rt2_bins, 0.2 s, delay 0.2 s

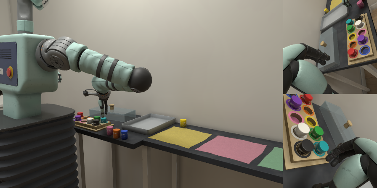R 321 -127 97, 1 1 -100, 74 67 1, 46, tips 13 10 105, 18 68 105, 3 69 105. L 301 312 234, 0 0 -100, -58 82 0, 81, tips 13 10 103, 18 -89 104, 3 -90 105. Base. Camera -512 -1113 429, 74 65 -18, 66 -75 -2

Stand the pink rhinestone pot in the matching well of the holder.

0 126 115 112 128 128 128 110 128 128 128 128 128 128 128 128 128 128 128 128 128 128 128 0 128 128 128 128 128 128 128 128 128 128 128 128
